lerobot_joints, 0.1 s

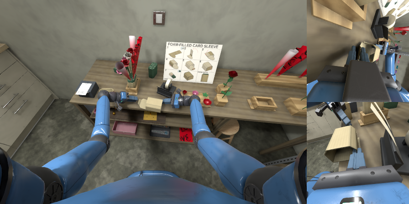R joints 7 27 52 71 -80 82, 631 -71 25, 22 91 -34, 97 -23 0, 2. L joints 11 25 66 56 -82 -14, 643 135 36, 30 -78 -55, -14 -60 79, 17. Torso joints 638. Base. Head 0 54. Camera 103 0 754, 58 0 -81, 0 -100 0
{"right_j1.pos": 6.6, "right_j2.pos": 27.4, "right_j3.pos": 52.1, "right_j4.pos": 71.1, "right_j5.pos": -79.9, "right_j6.pos": 82.3, "right_grip.pos": 2, "left_j1.pos": 10.8, "left_j2.pos": 25.0, "left_j3.pos": 66.3, "left_j4.pos": 56.4, "left_j5.pos": -82.2, "left_j6.pos": -13.5, "left_grip.pos": 18, "t1.pos": 637.8, "forward.pos": 0.0, "left.pos": 0.0, "turn_left.pos": 0.0, "pan.pos": 0.0, "tilt.pos": 54.4}

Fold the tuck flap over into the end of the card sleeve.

{"right_j1.pos": 6.6, "right_j2.pos": 27.4, "right_j3.pos": 52.1, "right_j4.pos": 71.2, "right_j5.pos": -79.9, "right_j6.pos": 82.3, "right_grip.pos": 0, "left_j1.pos": 10.4, "left_j2.pos": 25.0, "left_j3.pos": 65.6, "left_j4.pos": 56.3, "left_j5.pos": -81.5, "left_j6.pos": -13.9, "left_grip.pos": 18, "t1.pos": 637.8, "forward.pos": -0.1, "left.pos": -0.1, "turn_left.pos": 0.0, "pan.pos": -0.1, "tilt.pos": 54.3}
